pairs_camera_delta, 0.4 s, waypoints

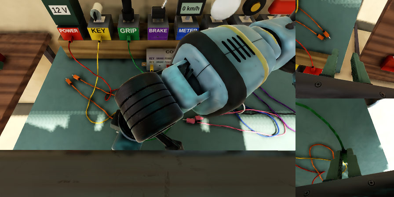R -52 97 366, -26 41 87, -32 82 -48, 11. L -401 -87 351, 1 20 98, -100 -1 1, 27. Base. Head 0 60. Camera 461, 0 -50 -87

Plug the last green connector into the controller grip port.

R: position x=-1 y=-89 z=-13 rotation rx=-0.7 ry=+9.9 rz=+14.8 grip=-11 | L: position x=+0 y=+0 z=+0 | base forward=+0 left=+0 turn_left=+0.0
